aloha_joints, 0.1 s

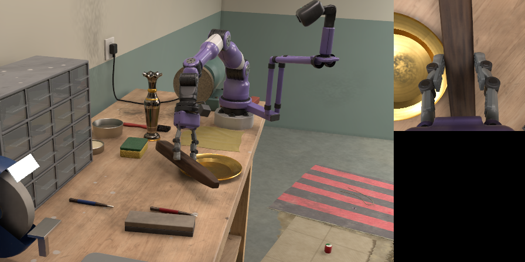R joints -34 50 64 -14 41 133, 402 327 71, 24 37 -89, 97 -3 25, 38. Camera 985 1303 555, -50 -79 -34, -85 52 4
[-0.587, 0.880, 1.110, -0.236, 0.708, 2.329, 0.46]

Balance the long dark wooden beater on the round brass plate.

[-0.611, 0.730, 1.352, -0.259, 0.664, 2.367, 0.34]
